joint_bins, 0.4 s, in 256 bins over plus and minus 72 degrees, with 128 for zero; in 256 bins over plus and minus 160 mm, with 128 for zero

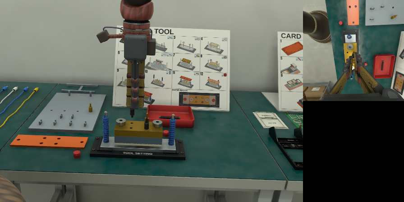R joints 13 18 35 87 0 40 64, 594 -126 938, 0 0 -100, 97 22 0, 3. Torso joints 258. Camera -103 -321 1246, 90 20 -39, 23 -97 4

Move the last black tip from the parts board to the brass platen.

128 130 130 127 128 125 128 0 128
